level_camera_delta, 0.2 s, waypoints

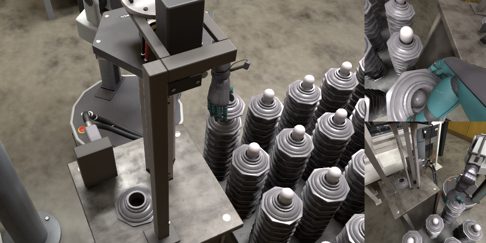R 187 1118 1021, 28 91 32, -24 39 -89, 93, tips 15 -7 123, 21 108 116, 4 107 122, -13 109 117, -28 100 99. Camera 1161, 1 77 64, 100 -2 0

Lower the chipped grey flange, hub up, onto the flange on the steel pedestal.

R500485500500500500492t500535500i500484504m501486502r500496502l500500500
